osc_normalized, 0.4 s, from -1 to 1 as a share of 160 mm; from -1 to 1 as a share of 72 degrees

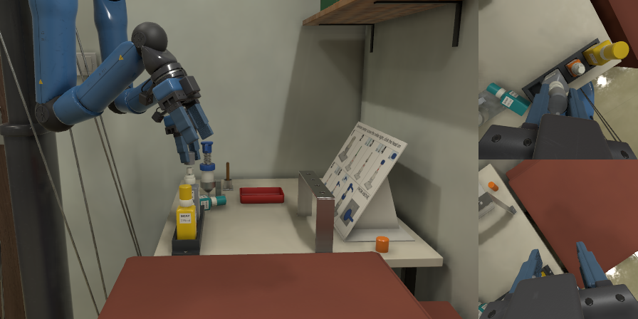R 389 -360 319, 45 -22 -87, -42 -91 1, 56. L 347 -81 210, 19 -18 -97, -69 -73 0, 29. Base. Camera 449 -1266 466, 3 98 -22, 100 -3 -1

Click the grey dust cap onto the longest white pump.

[0.000, 0.000, 0.000, 0.000, 0.000, 0.000, -0.18, 0.001, 0.005, -0.178, 0.000, 0.000, 0.000, 0.55, 0.000, 0.000, 0.000]
